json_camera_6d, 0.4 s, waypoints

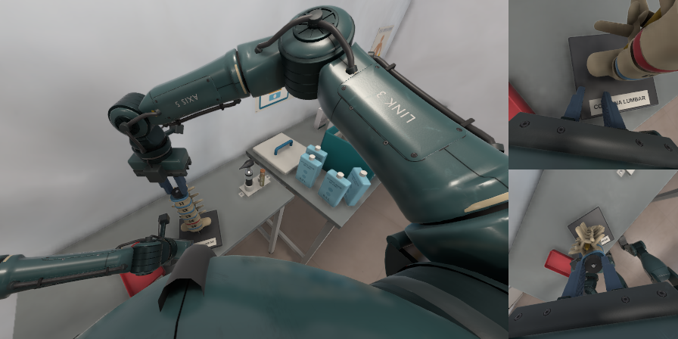R -205 51 447, 1 70 71, 100 0 -1, 29. L -243 258 596, 4 27 96, 100 6 -6, 30. Base. Camera 641, 0 -70 -72
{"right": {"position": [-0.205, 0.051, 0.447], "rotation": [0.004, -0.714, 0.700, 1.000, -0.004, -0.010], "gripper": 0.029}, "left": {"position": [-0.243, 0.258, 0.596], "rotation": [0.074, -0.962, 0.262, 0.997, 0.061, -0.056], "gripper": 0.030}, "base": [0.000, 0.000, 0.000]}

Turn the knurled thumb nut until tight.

{"right": {"position": [-0.203, 0.056, 0.447], "rotation": [0.436, -0.629, 0.643, 0.900, 0.302, -0.315], "gripper": 0.022}, "left": {"position": [-0.244, 0.261, 0.602], "rotation": [0.073, -0.962, 0.263, 0.997, 0.063, -0.047], "gripper": 0.030}, "base": [0.000, 0.000, 0.000]}
